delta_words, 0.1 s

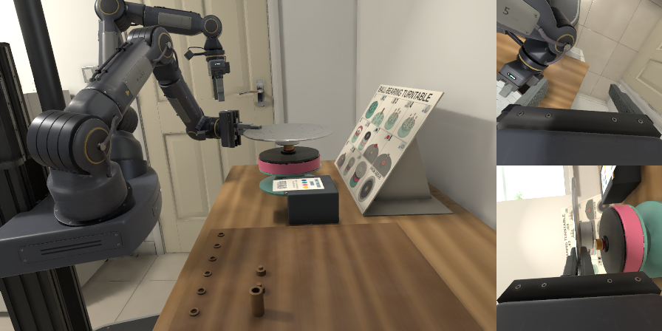R 13 157 922, 86 3 -51, -2 100 1, 5. L -107 63 1108, 0 100 0, -20 0 98, 110. Base. Camera 329, -2 28 96, 100 8 0

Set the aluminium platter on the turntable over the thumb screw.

R right 3 up 1 away 23 tipnear 1 ccw 1 tipright 2 close 5 L right 0 B500500500
